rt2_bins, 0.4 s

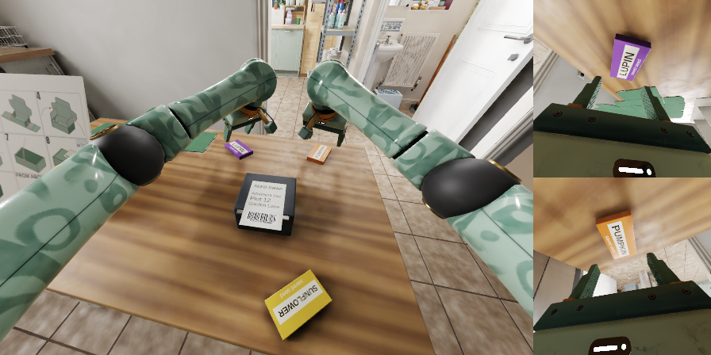R 784 -125 67, 44 -22 -87, 44 90 -1, 83. L 785 151 67, 36 39 -85, -72 70 1, 70. Base. Camera 281 8 356, 73 7 -68, 10 -100 0

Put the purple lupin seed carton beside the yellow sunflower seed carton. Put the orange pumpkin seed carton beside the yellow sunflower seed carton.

0 129 128 127 128 128 127 73 129 128 128 128 128 128 93 128 128 128
